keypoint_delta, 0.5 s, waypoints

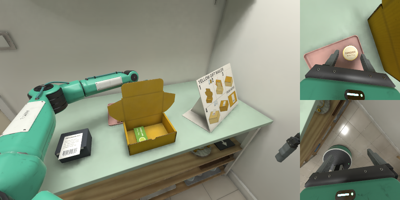R 469 372 197, 0 100 0, 94 0 -35, 110. L -48 480 619, 30 95 -8, -24 -1 -97, 71. Base. Head 21 34. Camera 537, 0 57 82, 100 0 0

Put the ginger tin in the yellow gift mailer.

R500500500500500500500500500 L499536499501500501501499501 B500500500
